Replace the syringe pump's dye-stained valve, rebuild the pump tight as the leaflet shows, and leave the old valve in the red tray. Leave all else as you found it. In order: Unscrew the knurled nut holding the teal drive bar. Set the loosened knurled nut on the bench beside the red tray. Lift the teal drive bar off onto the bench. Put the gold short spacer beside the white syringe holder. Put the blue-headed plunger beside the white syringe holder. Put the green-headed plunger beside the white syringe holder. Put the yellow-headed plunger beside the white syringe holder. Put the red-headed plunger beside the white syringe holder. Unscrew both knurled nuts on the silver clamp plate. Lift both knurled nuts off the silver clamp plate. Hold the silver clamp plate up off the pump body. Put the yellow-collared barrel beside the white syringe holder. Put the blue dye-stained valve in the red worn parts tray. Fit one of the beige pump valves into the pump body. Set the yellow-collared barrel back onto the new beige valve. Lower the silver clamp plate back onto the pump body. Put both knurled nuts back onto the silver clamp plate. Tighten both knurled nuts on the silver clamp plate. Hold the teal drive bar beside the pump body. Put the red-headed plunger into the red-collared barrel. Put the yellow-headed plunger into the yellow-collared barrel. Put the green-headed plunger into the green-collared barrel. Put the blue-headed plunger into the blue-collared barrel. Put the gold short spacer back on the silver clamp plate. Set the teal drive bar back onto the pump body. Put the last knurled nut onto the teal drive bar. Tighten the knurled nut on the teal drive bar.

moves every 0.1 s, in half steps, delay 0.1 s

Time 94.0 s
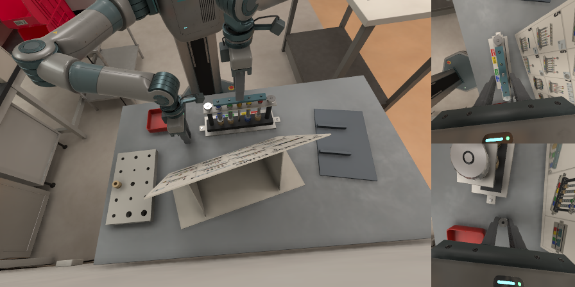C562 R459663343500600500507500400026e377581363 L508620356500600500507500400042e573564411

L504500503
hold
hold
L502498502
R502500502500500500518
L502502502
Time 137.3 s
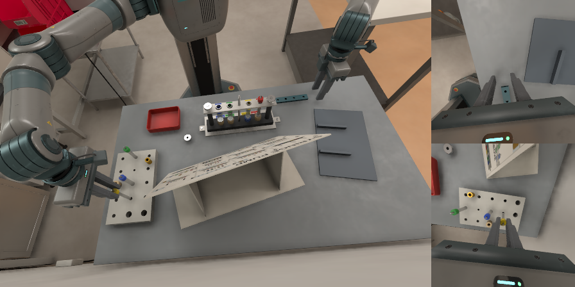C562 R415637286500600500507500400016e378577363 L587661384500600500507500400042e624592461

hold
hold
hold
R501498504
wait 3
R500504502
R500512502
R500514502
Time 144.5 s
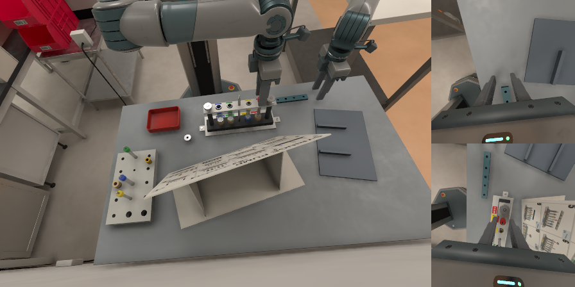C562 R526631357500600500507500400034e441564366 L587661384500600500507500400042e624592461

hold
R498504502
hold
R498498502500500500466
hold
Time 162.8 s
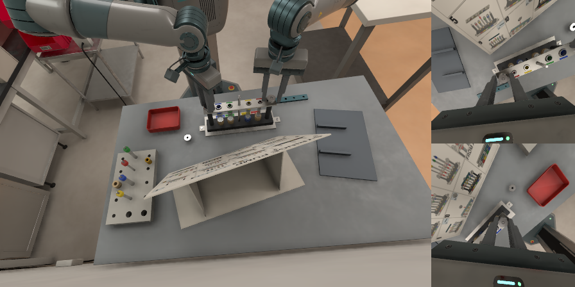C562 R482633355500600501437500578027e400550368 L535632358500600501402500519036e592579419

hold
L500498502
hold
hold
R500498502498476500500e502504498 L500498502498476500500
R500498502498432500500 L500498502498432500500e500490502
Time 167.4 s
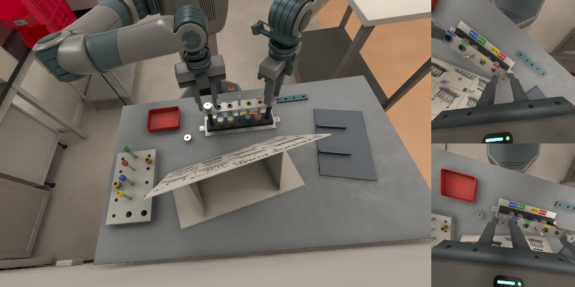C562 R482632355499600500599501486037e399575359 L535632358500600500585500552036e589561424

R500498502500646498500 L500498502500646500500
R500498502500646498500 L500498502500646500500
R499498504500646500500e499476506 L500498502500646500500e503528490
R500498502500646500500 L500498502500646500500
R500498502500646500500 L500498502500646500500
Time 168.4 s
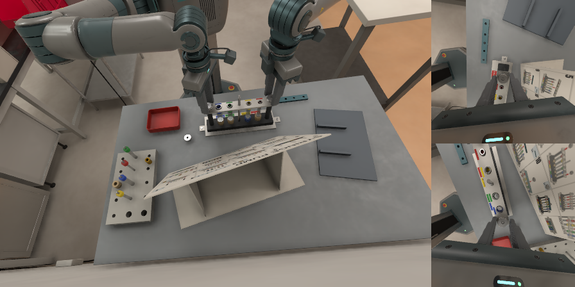C562 R483632355500600500447500415037e398563362 L535632358500600501514501401036e592571421

R500498502500646500500e505470511 L498498502500646502500
R500498502500646500500 L500498502500648500500
R500496502500646500500 L500498502500648500500
R500498502500646500500 L500498502498646500500e499518494
R498498502500646500500 L500500502500646502500
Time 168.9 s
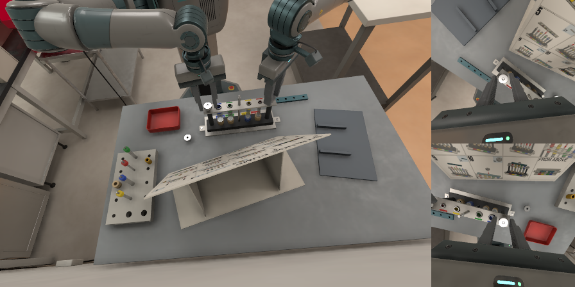C562 R483632355500600500401500513037e398557365 L535632358500600500415501447036e592576420

R498498502500646500500e512462516 L500498502500646502500
R500498502500640500500 L500498502500638500500
R500498502500600500500 L499498504500600500500
R500498502500556500500 L497498504500556500500
L498498502
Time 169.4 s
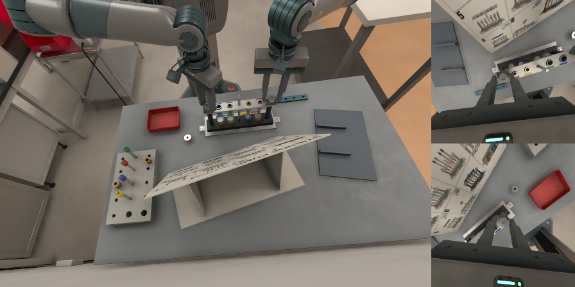C562 R483632355500600500435500576037e399550368 L535632358500600501401500517036e592579419

R500498502500506500463 L500498502500506500464
hold
hold
hold
R500498502500492500500 L500498502500492500500
R500498502498454500500 L500498502500454500500e498494500
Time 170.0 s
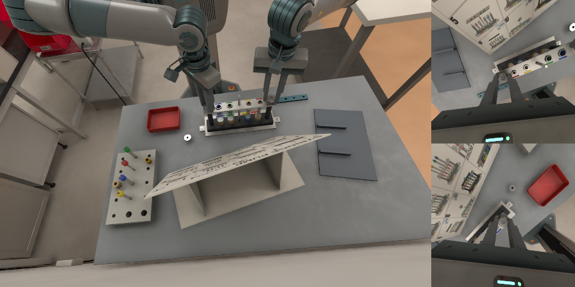C562 R482632355500600500437500578026e399550368 L535632358500600501402500519026e592579419

R500498502498408500500 L500498502500410500500
R500498502498376500500 L500498502500376500500e498484502
R500498502500360500500 L500498502500360500500
R500498502500356500500 L500498502500356500500
R500498502500354500500e498538486 L500498502500354498500e496482501
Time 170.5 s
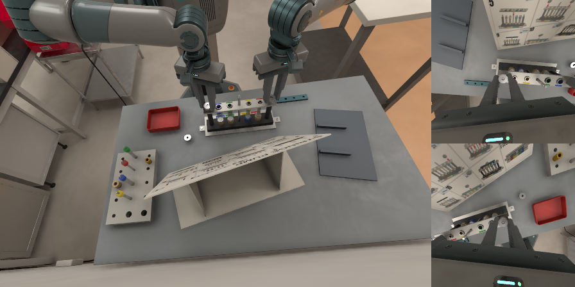C562 R482632355500600500400500508026e399556365 L535632358500600501418500443026e592576420

R500498502500354500500 L500498502500354498500
R500498502500354500500 L500498502500352498500e495478503
R500498502500354500500 L500498502500352498500
R500498502500354500500 L502498502500354498500
R500498502500354500500e502532488 L502498502500354498500e494478503
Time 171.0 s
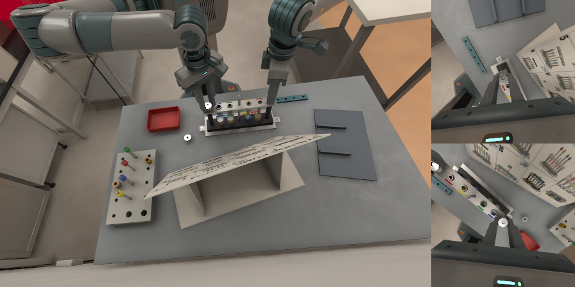C562 R482632355500600500443500418026e398563362 L535632358500600500509500400026e592572421

R500498502500354500500 L500498502500354498500
R500498502500354500500 L500498502500354500500
R500498502500352500500 L500498502500354500500e492478501
R500498502500352500500 L500498502500354500500
R500498502500354500500e505526493 L500498502500352500500e490472503
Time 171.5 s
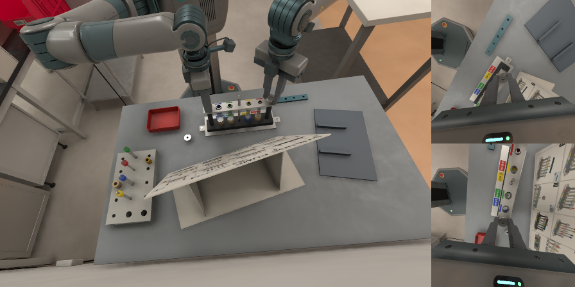C562 R482632355500600500533500405026e398570361 L535632358500600500585500448026e591567422

R500498502500354500500 L500498502500352500500
R500498502500354500500 L500498502500354500500
R500498502500354500500 L500498502500354500500e490474503
R500498502500354500500 L500498502500354500500
R500498502500354500500e507522495 L500498502500354500500e487470504
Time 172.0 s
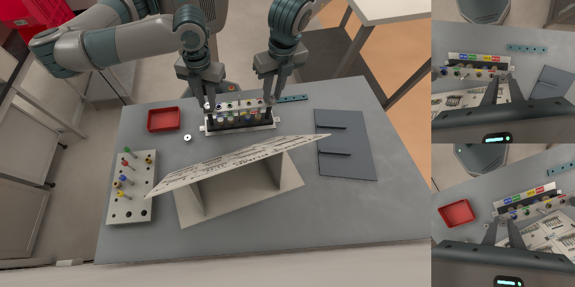C562 R482632355500600500600500491026e398575359 L535632358500600500582500557026e590561423

R500498502500352500500 L500498502500354500500
R500498502500352500500 L500498502500354500500e483468504
R500498502500360500500 L500498502500360500500
R500498502500400500500 L500498502500400500500
L500498502500444500500
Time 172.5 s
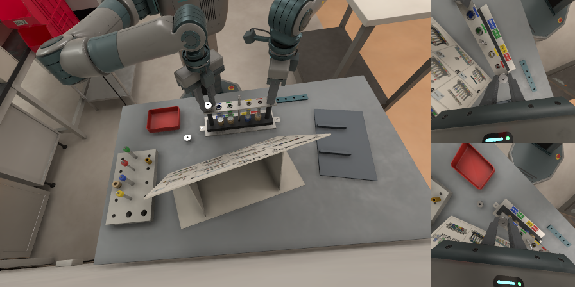C562 R482632355500600500568500573026e399579358 L535632358500600500506500600026e587554425

R500498502500478500500
hold
hold
hold
hold
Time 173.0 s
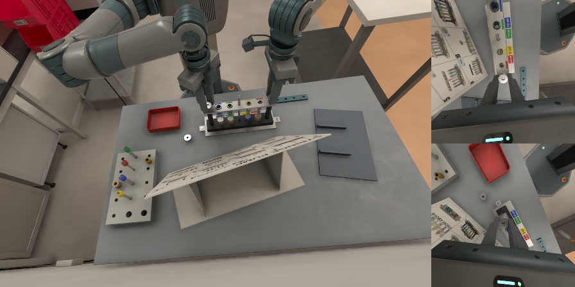C562 R482632355500600500556500583026e399579358 L535632358500600500490500599026e587554425

R500498502500500500510 L500498502500500500510
hold
hold
hold
R500498502498526500500 L499498504500524500500
R500498502498570500500e500488502 L499498504500570500500
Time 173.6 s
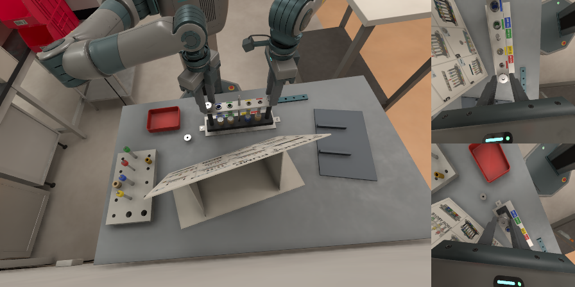C562 R482632355500600500558500581036e399579358 L535632358500600500493500600036e587554425

R500498502500610500500 L500498502500610500500
R500498502500634500500 L500498502500634500500e508532489
R500498502500642500500 L500500502500642500500
R500498502500646500500e499480504 L500498502500644500500
R500498502500646500500 L500498502500646500500
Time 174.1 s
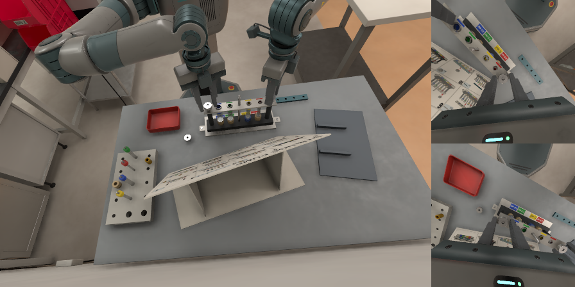C562 R483632355500600500599500517036e399575359 L535632358500600500565500576036e589560424

R500498502500646500500e499476506 L500498502500646500500e505532491
R500498502500646500500 L500500502500646500500
R500498502500646500500 L500498502500646500500e503530490
R500498502500646498500 L500498502500646500500
R500498502498646500500 L500498502500646500500e503526492
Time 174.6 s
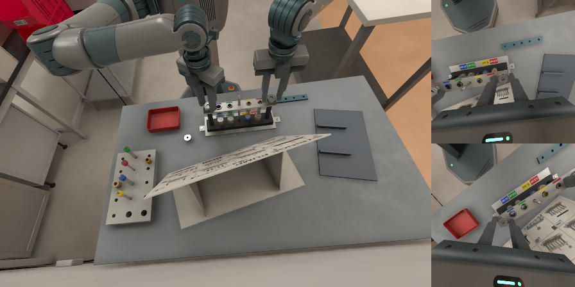C562 R483632355500600500556500417036e398570360 L535632358500600501596500472036e591566422

R498498502500648500500e499474508 L500498502500646500500
R500498502500646500500 L500498502500646500500
R500498502500646500500 L500498502500646500500
R500498502498646500500 L500498502500646500500e501524492
R500498502500646500500 L500500502500646500500
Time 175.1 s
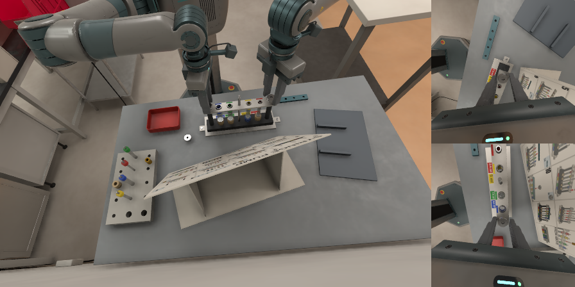C562 R483632354500600500457500410036e398564362 L535632358500600501524501403036e592571421

R499498504500646500500e503468510 L500498502500648502500
R499498504500646500500 L500500502500648500500
R500498502498648500500 L500498502500646502500e499520494
R500498502500648500500 L500498502500646500500
R498496502500646500500 L500498502500646500500
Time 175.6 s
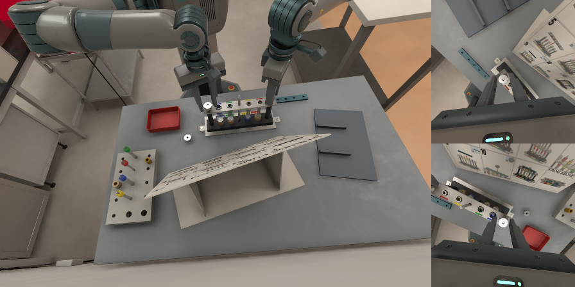C562 R483632355500600500400500493036e398557365 L535632358500600501428500430036e592575420

R498496502500646500500e508464513 L498498502500646500500e499518496
R498498502500646500500 L498498502500646502500
R500498502500622500500 L499498504500622502500
R500498502500578500500 L499500504500578500500
L500498502
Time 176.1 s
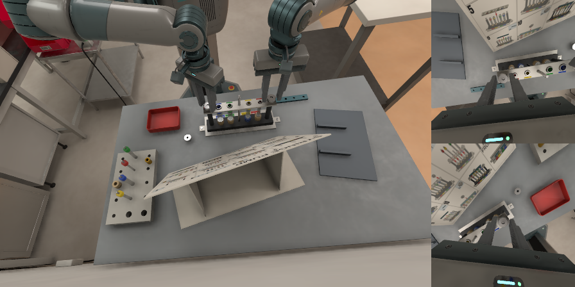C562 R482632355500600500433500574036e399551368 L535632358500600501401500514036e592579419

hold
R500498502500502500464 L500498502500502500464
L500498502
hold
hold
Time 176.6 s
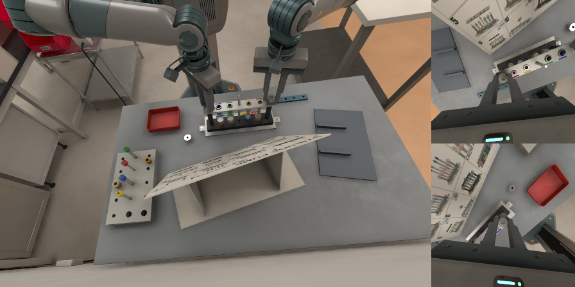C562 R482632355500600500437500578026e399550368 L535632358500600501402500519027e592579419

R500498502498474500500 L500498502500476500500
R500498502498430500500 L500498502498430500500e500490502
R500498502500390500500 L500498502498390500500
R500498502500366500500 L500498502498366500500
R500498502500358500500e498538484 L500498502500358500500e497486504
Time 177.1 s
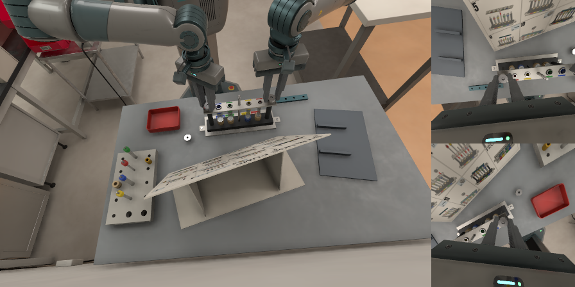C562 R482632355500600500407500538026e399554366 L535632358500600500405500470027e592577420

R500498502500354500500 L500498502500354500500
R500498502500354500500 L500498502500354500500e496482501
R500498502500354500500 L500498502500354500500
R500498502500354500500 L500498502500354498500e495480503
R500498502500354500500e502532488 L500498502500354498500
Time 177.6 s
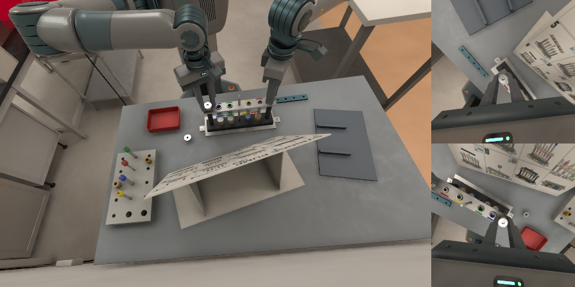C562 R483632355500600500427500431026e398562363 L535632358500600500488500401027e592573421

R500498502500354500500 L500498502500354498500
R500498502500354500500 L500498502500354498500
R500498502500354500500 L500498502500352500500e494478503
R500498502500354500500 L500498502500352500500
R500498502500354500500e503526492 L500498502500354500500
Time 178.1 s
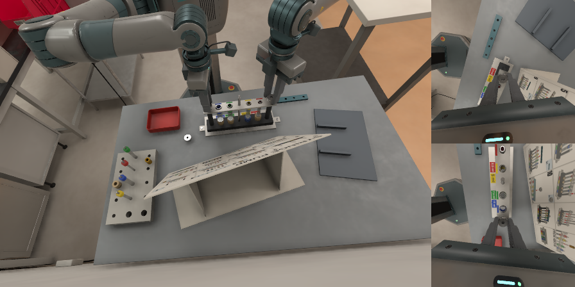C562 R483632355500600500512500401026e398568361 L535632358500600500573500432027e591568422

R500498502500354500500 L500498502500354498500
R500498502500352500500 L500498502500354500500e492474503
R500498502500352500500 L500498502500354500500
R500498500500354500500 L500498502500354500500
R500498500500354500500 L500498502500352500500e488472502
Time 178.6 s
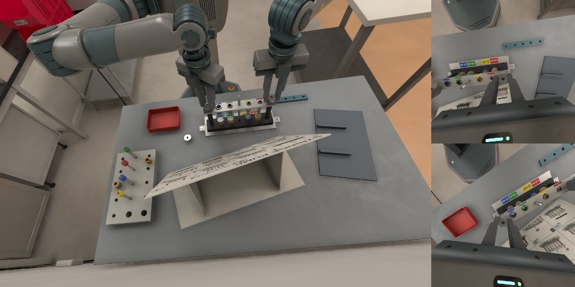C562 R482632355500600500592500461026e398573360 L535632358500600500596500528027e590563423

R500498500500354500500 L500498502500352500500
R500498500500354500500e507520495 L500498502500354500500
R500498500500354500500 L500498502500354498500
R500498502500354500500 L500498502500354500500e484470502
R500494502498378500500 L500494502500378500500
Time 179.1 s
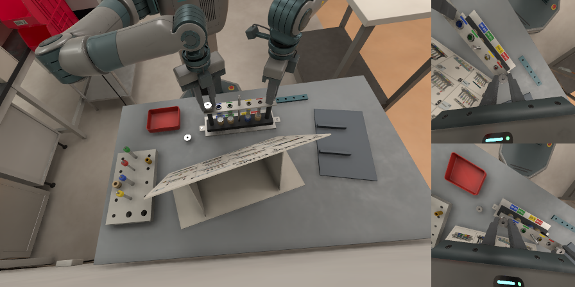C562 R482632355500600501574500567026e399578359 L535632358500600500514500599027e588556424

R500490502498422500500 L500490502500422500500
R500488502 L500488502
hold
hold
hold
